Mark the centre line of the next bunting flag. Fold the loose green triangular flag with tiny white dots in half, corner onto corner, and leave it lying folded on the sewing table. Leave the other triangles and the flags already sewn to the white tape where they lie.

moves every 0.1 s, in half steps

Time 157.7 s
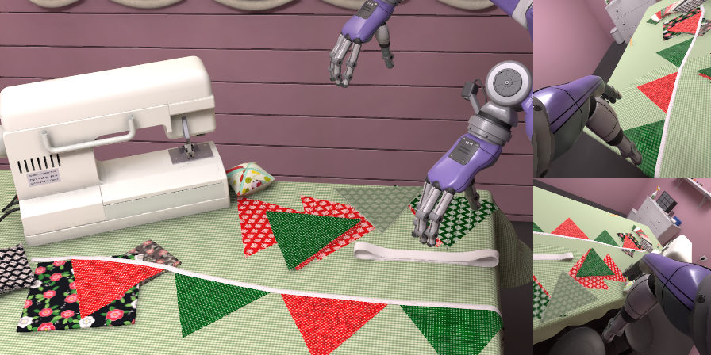C532 R528690643500600500418500443096t515488623i521606624m504606625r487607622e593665712 L549700533500600500582500557096t515512623i521394624m504394625r487393622e627673503

hold
Rm500498500
Ri498500500m500481499r500489501
Ri496500500m500456485r500458494
Ri495500500m502445462r502437467
Rm502459456r503450448
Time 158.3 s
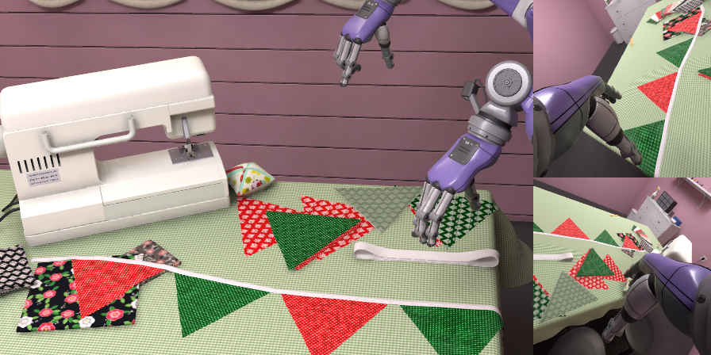C532 R528690643500600500418500443076t515488623i517605624m505552599r488550602e593665712 L549700533500600500582500557096t515512623i521394624m504394625r487393622e627673503

Ri498500500m502483469
Rr501496479
Rm500499494r500499493
Rm500500496r500500495
Rm500500497
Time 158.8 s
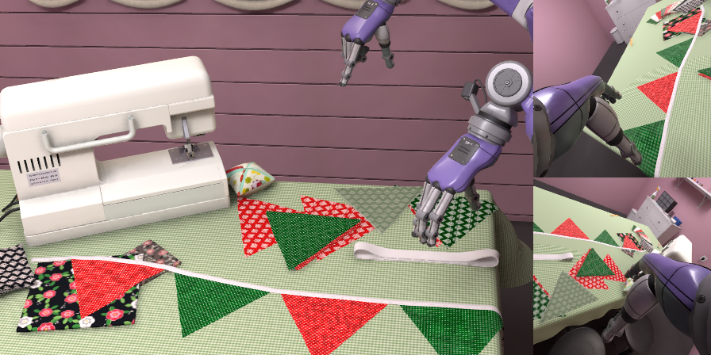C532 R528690643500600500418500443072t515488623i515605624m506544575r490540567e593665712 L549700533500600500582500557096t515512623i521394624m504394625r487393622e627673503

R500500498498502498500r500501498
R498498496496506498500
R496498496494510496500
R494498494492512494500
R492496490488516492500
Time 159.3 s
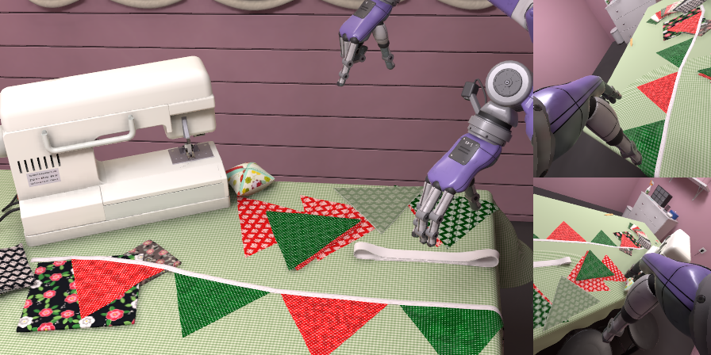C532 R527689641504600494414500450072t515488623i515605624m506544575r490540566e592665711 L549700533500600500582500557096t515512623i521394624m504394625r487393622e627673503

R492496488486520490500
R490496486484522488500e482510492
R488494484482526486500e480514492
R486492484480530484500
R484492482478534482500
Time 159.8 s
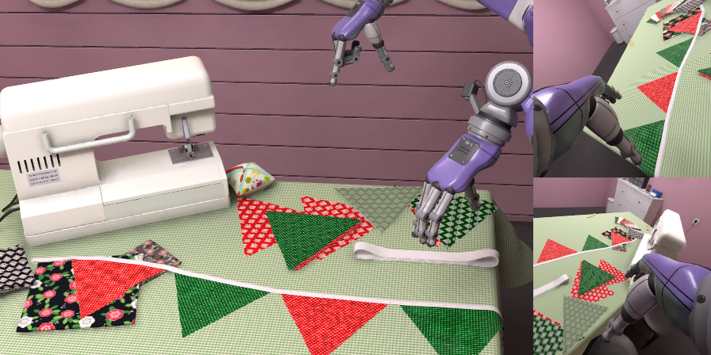C532 R524687637513596476404505472072t515488623i515605624m506544575r490540566e587667710 L549700533500600500582500557096t515512623i521394624m504394625r487393622e627674503

R482492480476536480500
R480490478474540478500
R478490476474544476500
R476488476472546475500
R474488474470546473500
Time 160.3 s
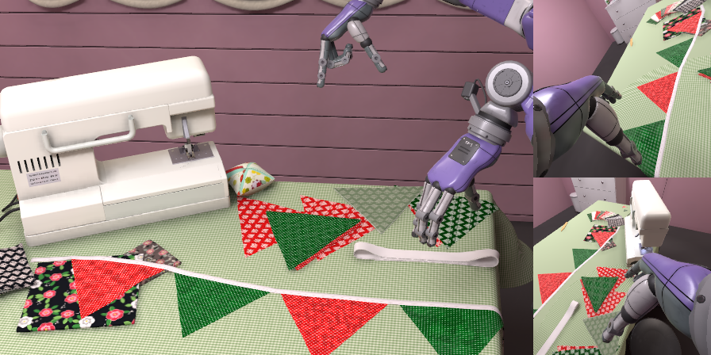C532 R518684629517582446403525507072t515488623i515605624m506544575r490540566e581669706 L549700533500600500582500557096t515512623i521394624m504394625r487393622e627674503

R472490475469550471500
R470490475469552469500
R468490475467554467500
R468490477467558465500
R468492477469558463500e468514475
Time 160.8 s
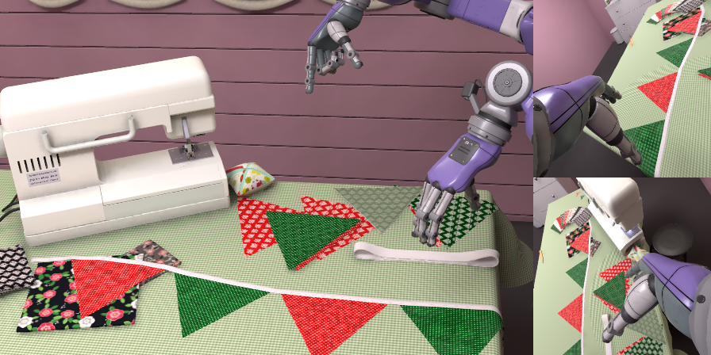C532 R509680621505558419430560539072t515488623i515606624m506544575r490540566e572674699 L549700533500600500582500557096t515512623i521394624m504394625r487393622e627674503

R466492477467560463500e468510473
R466496477469562461500e470508473
R468500479469562459500e469508469
R468500479471562457500e469514465
R470504481471564457500
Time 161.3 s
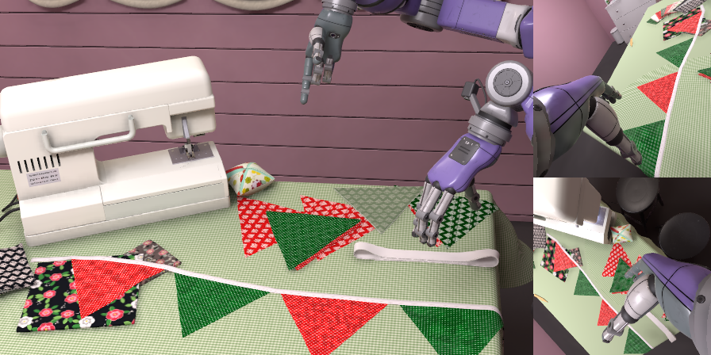C532 R500679616477539411478587544072t515488623i515606624m506544575r490540566e563677691 L549700533500600500582500557096t515512623i521394624m504394625r487393622e627673503

R474508480473566454500
R478510480475566452500
R480512480477564452500
R484514480479564452500
R490516480481564452500
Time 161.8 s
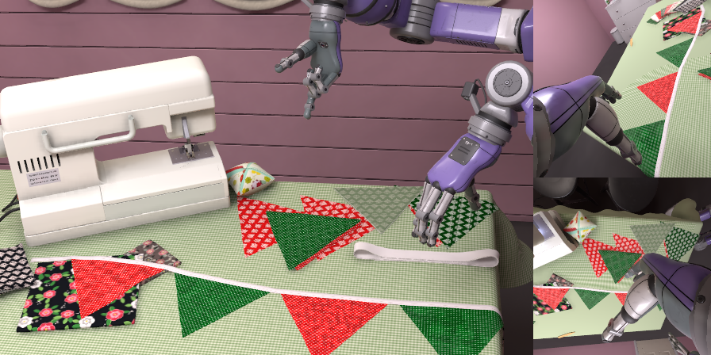C532 R492682610440540431544589513072t515488623i515606624m506544575r490540566e556679680 L549700533500600500582500557096t515512623i521394624m504394625r487393622e627673503

R496516480483564452500e477510458
R500518480485560454500e479514458
R502520478487560452500
R506516478489560454500
R510516478493556456500
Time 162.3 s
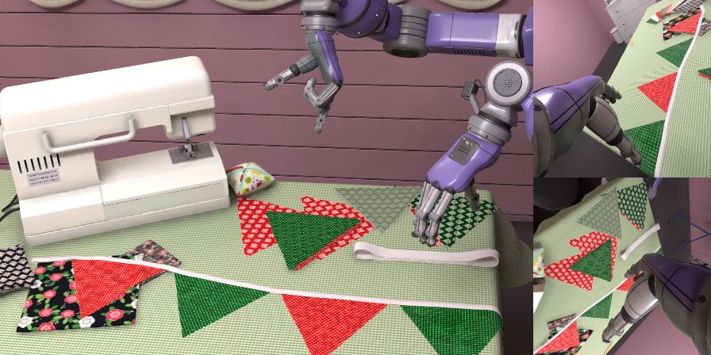C532 R493688606432563463573561469072t515488623i515606624m506544575r490540566e551681669 L549700533500600500582500557096t515512623i521394624m504394625r487393622e627673503

R514516476495554456500
R516514474495554458500e485504458
R518512474497552460500e489510460
R520512476499548460500e489506460
R520508476501546464500
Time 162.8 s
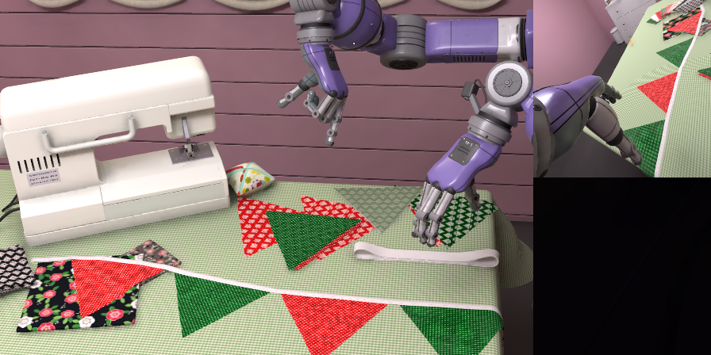C532 R498692600450586491567532433072t515488623i515606624m506544575r490540566e548683659 L549700533500600500582500557096t515512623i521394624m504394625r487393622e627673503

R520506476501544466500
R520506478501538468500
R520504478504536472500
R520504478504534474500e496506472
R518502480504530476500
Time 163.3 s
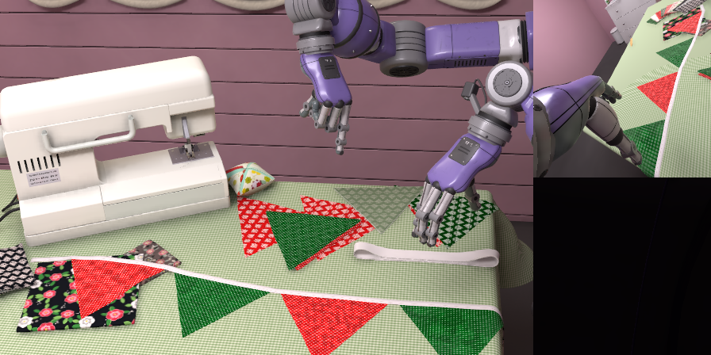C532 R504694595475597507547518414072t515488623i515606624m506544575r490540566e546683651 L549700533500600500582500557096t515512623i521394624m504394625r487393622e627674503

R516502482504526478500
R512500484504522482500
R512500486504520484500
R510500488504516486500
R508502492504512490500
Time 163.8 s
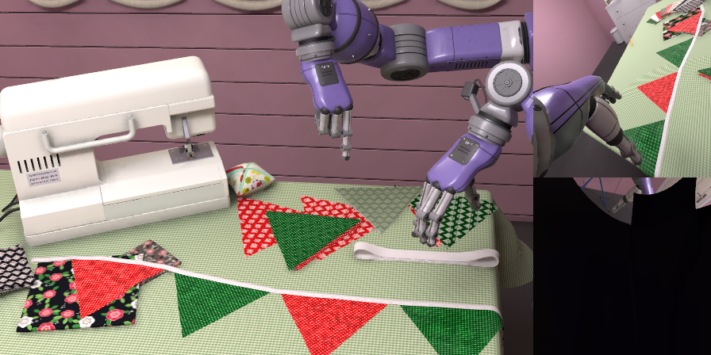C532 R508694591492599514532515407072t515488623i515606624m506544575r490540566e546682646 L549700533500600500582500557096t515512623i521394624m504394625r487393622e627674503

R506502494502510494500
R504500496502506496500
hold
R500500500500500500500
hold
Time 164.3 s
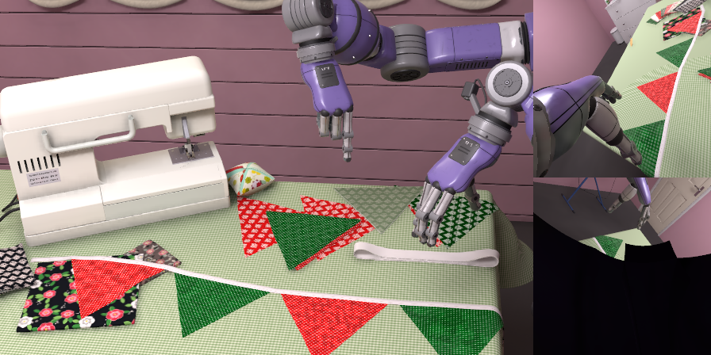C532 R509694590495599515529516406072t515488623i515606624m506544575r490540566e546682646 L549700533500600500582500557096t515512623i521394624m504394625r487393622e627674503

hold
hold
R498506500 L500506500e496518502
R498520500e498518500 L500520500e488550504
R498536498e496534504 L498538500e484578506
R498550498e494544508 L498550500e482590508
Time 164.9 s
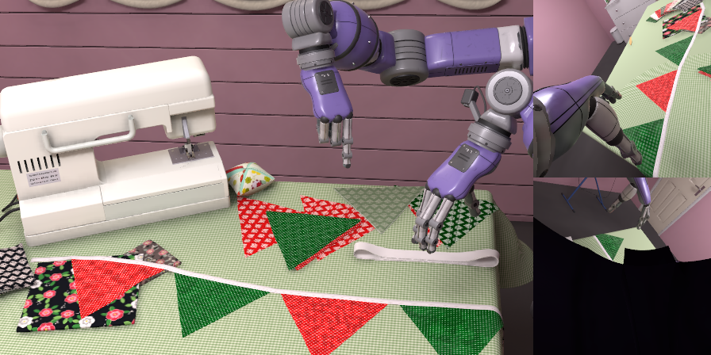C532 R509698590495599515529516406072t515488623i515606624m506544575r490540566e545686646 L549705533500600500582500557096t515512623i521394624m504394625r487393622e625683504

R500554500500500498500e494546510 L498554500500500498500e484590508
R500548500e494544508 L500548500e484578506
R500540500e492542504 L500542500500500500500e484570504
R500538500e492544504 L500540498e486568504
R500538500e492544504 L500540500e484566504
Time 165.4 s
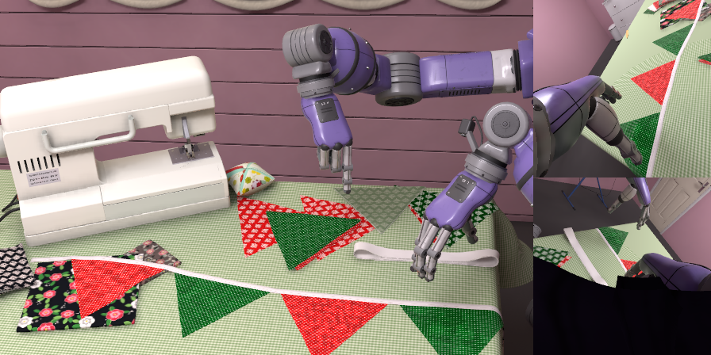C532 R509711590496599515529516406072t515488623i515606624m506544575r490540566e543699648 L548718532500600501582499557096t515512623i521394624m504394625r487393622e621705505

R500540500e492544504 L498540502e482566506
R500540500e492544506 L500540500e482568508
R500538500e492544506 L502538500e482564506
R502526500500500502500e490540502 L502526502e484544498
R502512502e492526502 L502512502e490518492
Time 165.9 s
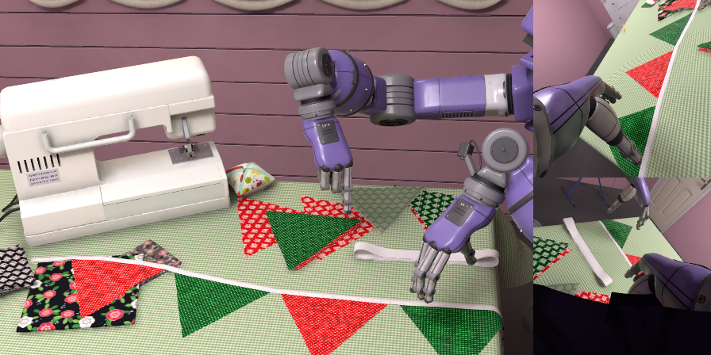C532 R509721590496599515529516406072t515488623i515606624m506544575r490540566e541710649 L548728533500600500582499557096t515512623i521394624m504394625r487393622e617721506

R502500502 L502500500
hold
hold
L498504500500500500500
hold
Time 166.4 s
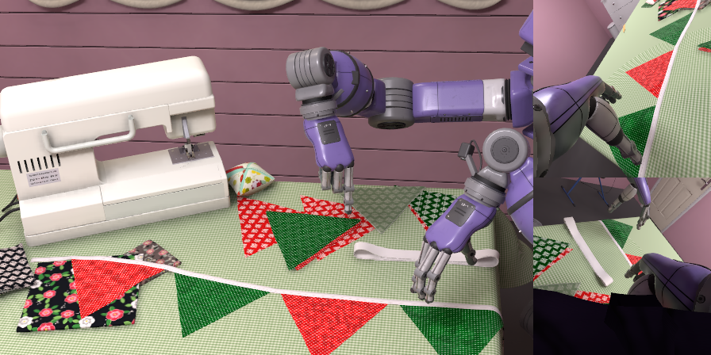C532 R509721590495599515529516406072t515488623i515606624m506544575r490540566e540711649 L549727533500600500582500557096t515512623i521394624m504394625r487393622e616721505

R496502498t500505501i500495501
R492502492500502500500t500511502i500490502
R484504484500506500500t500511501i500488501e498484494
R478504478500508500500t500511499i500487495e498478492
R472504476500510500500t500510494i500489491e498476486
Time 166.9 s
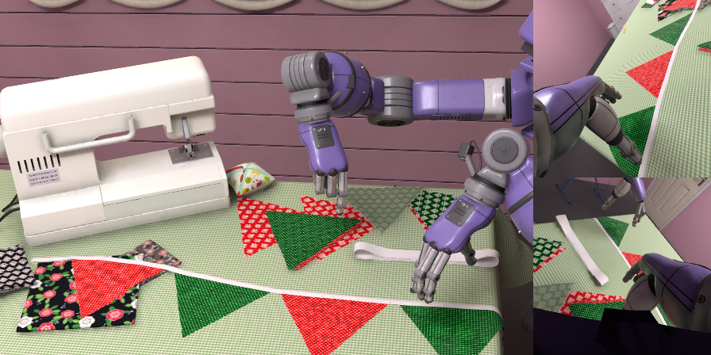C532 R506722588496599515526516405052t515500624i516591625m506544575r490540566e540708648 L549728533500600500582500557096t515512623i521394624m504394625r487393622e616721505

R470506473500510500500t500511488i500489484e498482478
R470508473500510500500t501511484i501489487
R470510473500510502500t501510488i501489492
R470512473498512502500t501511493i501497497
R470514473498512500500t499503497i500497499
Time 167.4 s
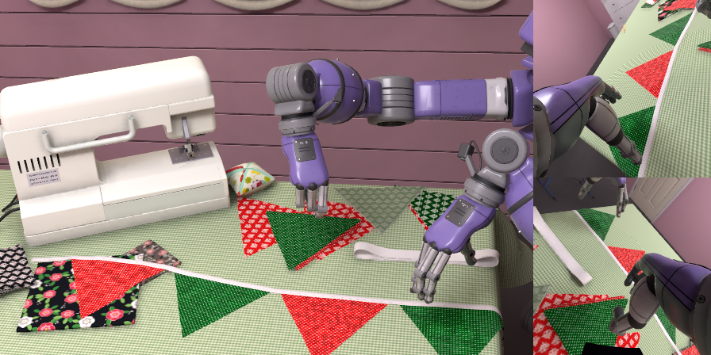C532 R498724580498599515516516403026t517518608i517574608m506544575r490540566e539705640 L549728533500600500582500557096t515512623i521394624m504394625r487393622e616721505

R470516475500510500500t500504499i500498500
R472520475500510502500t500500499i500497499m500500499
R474524476500510502500t501508498i502491497m500500497r500500498
R474526478500510500500t500502500i500499500m500499500r500500501
R476530478500512500500t500503499i500496499m500500499r500500499
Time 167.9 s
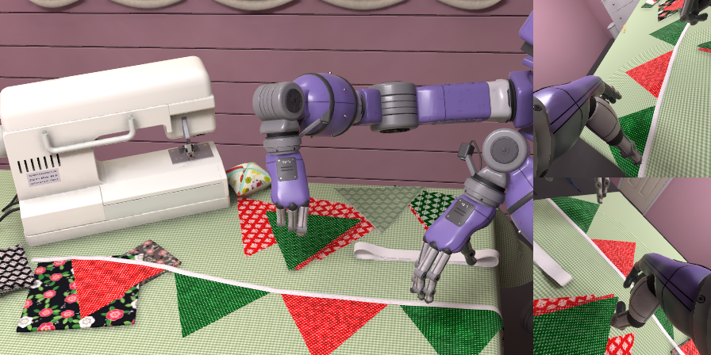C532 R490730573500599516507516401016t517525605i518567606m506544573r490540565e539704631 L549728533500600500582500557096t515512623i521394624m504394625r487393622e616721505

R480534480500512502500t500498501i499504502m500500502r500500501
R484536486500510502500
R488538488500510500500m500500501
R490538492500510500500
R494536494500510500500
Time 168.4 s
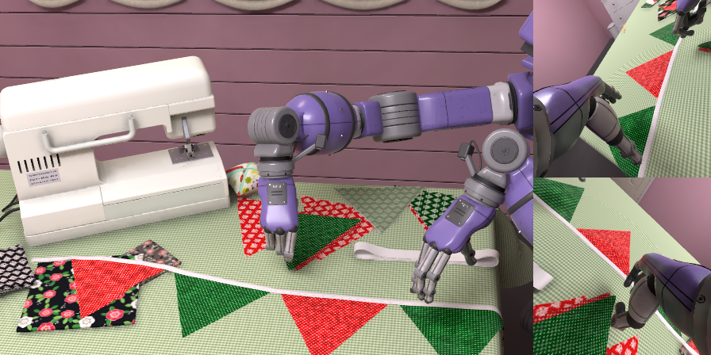C532 R486740570501599516496516401019t517523606i517571608m506544574r490540566e540707628 L549728533500600500582500557096t515512623i521394624m504394625r487393622e616721505

R496530496500508500500
R498522498
R500514500500504502500
hold
R500502502500500500500
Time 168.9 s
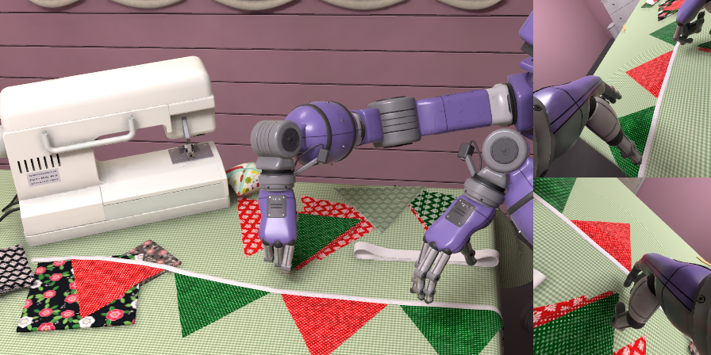C532 R485745569501599516491516402019t517523606i517571608m506543574r490540566e540711629 L549728533500600500582500557096t515512623i521394624m504394625r487393622e616721505

hold
hold
R500502500
R502506500
R502510500498500500500
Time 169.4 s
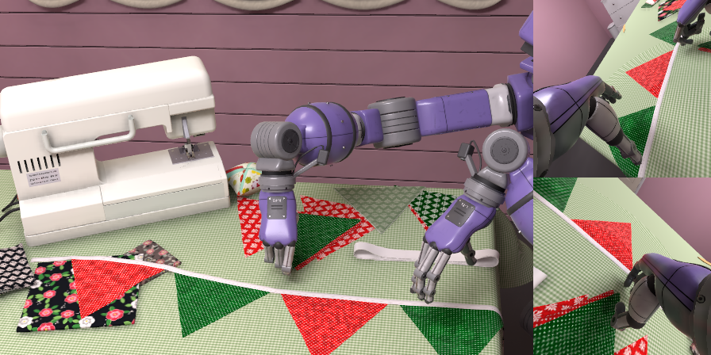C532 R486746569501599516492516402019t517523606i517571608m506543574r490540566e540711629 L549728533500600500582500557096t515512623i521394624m504394625r487393622e616721505

R502512500
R500512500
R500512500
R500512500
R500510500
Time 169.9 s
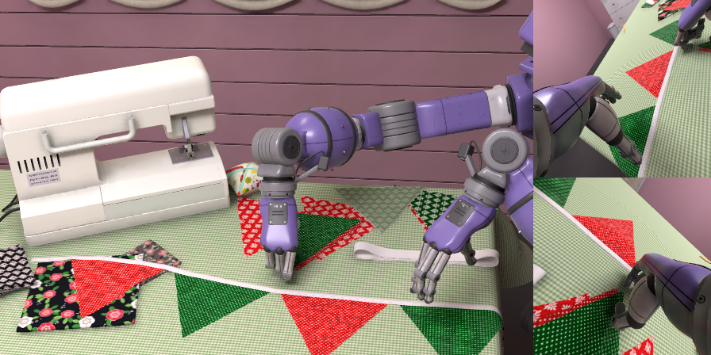C532 R486749569501599515492515401019t517523606i517571608m506543574r490540566e540713631 L549728533500600500582500557096t515512623i521394624m504394625r487393622e616721505

R500510500
R500510500
R500500500
hold
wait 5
R498502500490500500500
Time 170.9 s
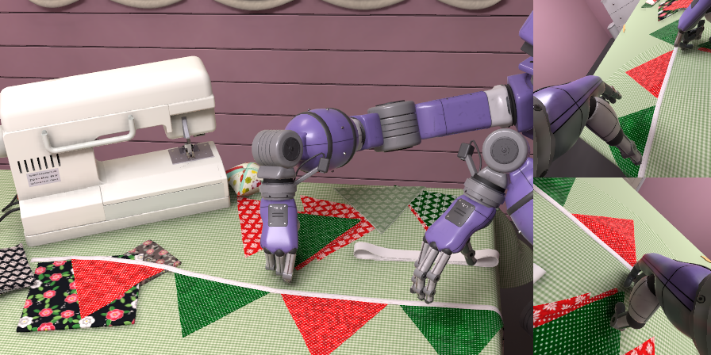C532 R486750569501599514492514401019t517523606i517571608m506543574r490540566e540714631 L549728533500600500582500557096t515512623i521394624m504394625r487393622e616721505

R496504500480500502500t500501500i500499500
R496504502482500502500
R500502504t500504499i500496499m500500498r500500498
R502500504t501506498i501494498m500500497r500500497
R500500506t501505499m500500497r500500497
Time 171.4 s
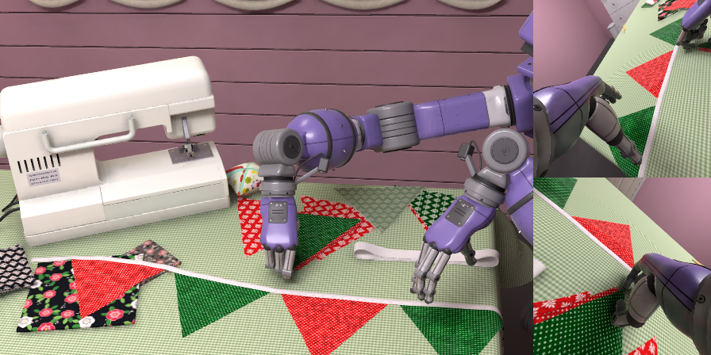C532 R485750569500600505492505400012t517528605i518566606m506543572r490540564e540717636 L549728533500600500582500557096t515512623i521394624m504394625r487393622e616721505

R500500506t501504499i501496499m500500497r500500497
R500500506t500499502i500499502m500500503r500500503
R500500506t500504501i500497502
R500500508t500502501i500497501
R500502506t500503500i500495500
